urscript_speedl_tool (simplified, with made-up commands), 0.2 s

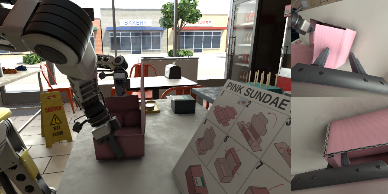R -89 335 574, 42 91 3, -6 0 100, 9. L -114 246 830, 3 76 -65, -4 65 76, 59. Base. Camera 357, 0 25 97, 100 2 0

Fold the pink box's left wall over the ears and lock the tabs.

right: speedl(in_tool([-0.006, -0.001, 0.013, 0.06, 0.16, -0.05]), a=5)
right: rq_move(236)
left: speedl(in_tool([-0.001, -0.003, 0.004, 0.00, 0.00, 0.00]), a=5)
left: rq_move(117)
set_base([0.000, 0.000, 0.00])
